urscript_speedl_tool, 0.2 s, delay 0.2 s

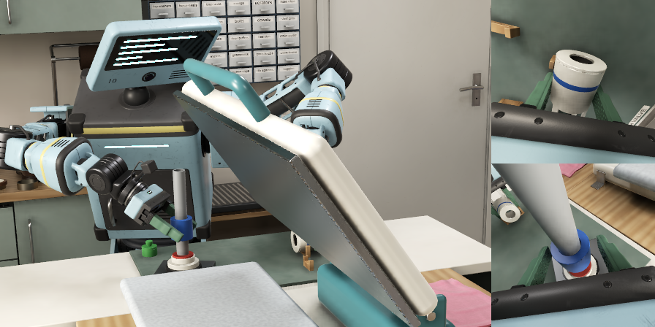R -148 510 1647, 79 56 -24, -29 0 -96, 72. L 140 588 1785, 6 100 3, -29 -1 96, 57. Camera 622, -1 22 98, 100 3 0

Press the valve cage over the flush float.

speedl(in_tool([-0.060, -0.003, -0.118, 0.00, 0.00, 0.00]), a=5) # right
rq_move(89) # right
speedl(in_tool([0.013, -0.003, -0.144, 0.03, 0.11, -0.02]), a=5) # left
rq_move(147) # left
